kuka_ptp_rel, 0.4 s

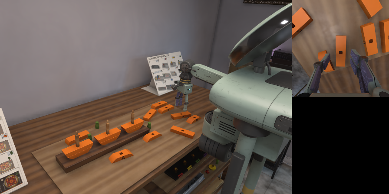R joints 91 103 -77 100 -75 100 -57, 608 -309 90, 0 0 -100, 94 -35 0, 58. Torso joints 590. Base. Camera -35 686 654, 63 -66 -41, -71 -71 6

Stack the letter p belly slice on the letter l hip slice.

PTP_REL {A1 0.26, A2 -1.15, A3 -1.32, A4 0.12, A5 -1.35, A6 -0.99, A7 -0.52}
